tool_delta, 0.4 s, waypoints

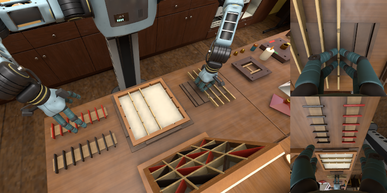R -262 450 234, 27 95 12, -41 0 91, 112, tips 19 -66 131, 19 66 131, -19 66 131, -19 -66 131. L 300 594 458, 1 100 0, -91 0 -41, 0, tips 19 7 129, 19 -8 130, -19 -8 130, -19 8 131. Base. Camera 622, -1 83 56, 100 1 0

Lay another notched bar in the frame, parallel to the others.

R500500500 L499533459t500476484i500536472m500537471r500462470 B500500500
